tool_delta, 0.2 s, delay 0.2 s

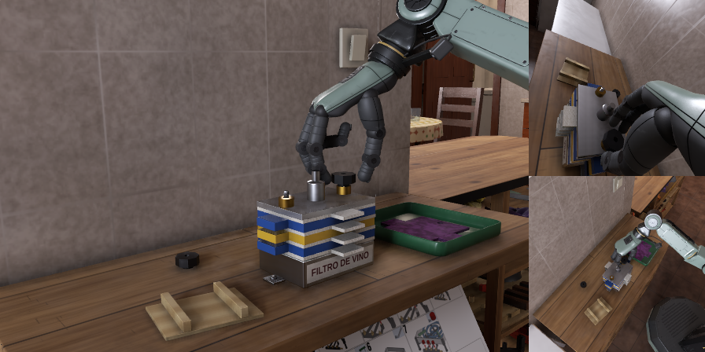R 115 149 782, 0 100 0, -100 0 -6, 41, tips 19 26 149, 31 86 150, 8 87 150, -14 48 80. Camera 286, -1 19 98, 100 3 0

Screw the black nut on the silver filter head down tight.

R500500501500500497498t500502500i500498500m500498500r500500500
